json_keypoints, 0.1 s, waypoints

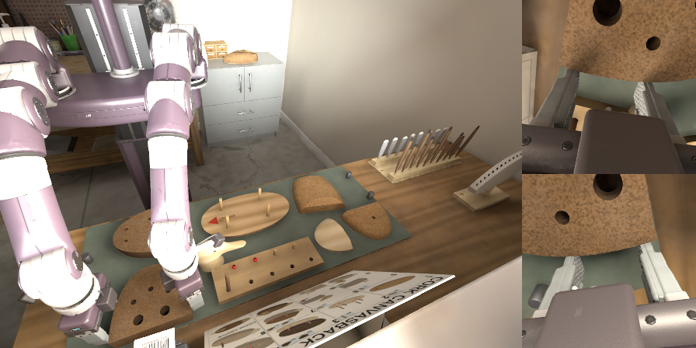R 592 -105 46, 0 -1 -100, 99 -15 0, 60. L 589 81 47, 0 2 -100, -99 -17 0, 61. Base. Camera 876 126 644, -70 29 -65, 35 94 4
{"right": {"points": [591.7, -104.5, 166.3, 552.4, -99.3, 46.1, 631.7, -111.5, 46.4]}, "left": {"points": [589.4, 78.3, 166.5, 549.0, 73.7, 46.6, 628.5, 87.4, 46.4]}, "base": [0.0, 0.0, 0.000]}

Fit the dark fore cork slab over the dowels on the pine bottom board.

{"right": {"points": [593.0, -98.7, 166.1, 553.3, -92.4, 46.1, 632.3, -105.2, 46.0]}, "left": {"points": [589.6, 73.2, 166.3, 549.7, 67.0, 46.4, 628.6, 80.5, 46.2]}, "base": [0.0, -0.9, 0.000]}
